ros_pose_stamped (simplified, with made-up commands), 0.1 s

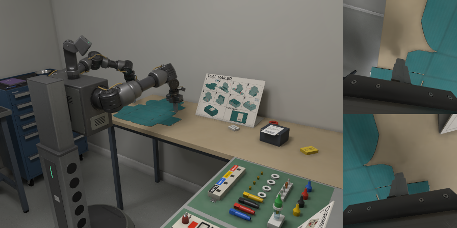R 678 -208 886, 12 0 -99, 0 -100 0, 0. L 678 192 886, 12 1 -99, 0 -100 0, 0. Base. Camera -850 -1339 1607, 74 57 -37, 60 -80 -3
right_pose: {position: {x: 0.6778, y: -0.2080, z: 0.8864}, orientation: {x: 0.998, y: 0.002, z: 0.059, w: 0.002}}
right_gripper: {position: 0.0000}
left_pose: {position: {x: 0.6781, y: 0.1925, z: 0.8860}, orientation: {x: -0.998, y: -0.001, z: -0.059, w: 0.002}}
left_gripper: {position: 0.0000}
base: {forward: 0.0000, left: 0.0000, turn_left: 0.000}

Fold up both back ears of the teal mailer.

right_pose: {position: {x: 0.6767, y: -0.2077, z: 0.8675}, orientation: {x: 0.998, y: 0.002, z: 0.061, w: 0.001}}
left_pose: {position: {x: 0.6773, y: 0.1928, z: 0.8679}, orientation: {x: -0.998, y: -0.001, z: -0.061, w: -0.001}}
left_gripper: {position: 0.0003}
